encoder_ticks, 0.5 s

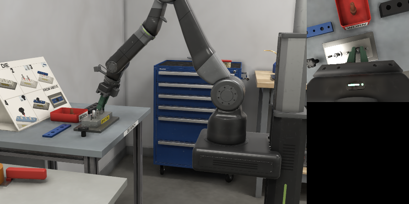R joints 2 38 96 -7 21 12, 611 -95 73, 43 -6 -90, -13 -99 0, 13. Torso joints 464. Base. Camera 9 1271 428, 25 -94 -22, -97 -26 0
2071,2481,3137,1963,2284,2184,13,464,0,0,2048

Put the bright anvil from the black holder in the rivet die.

2071,2489,3140,1960,2273,2188,27,464,0,0,2048
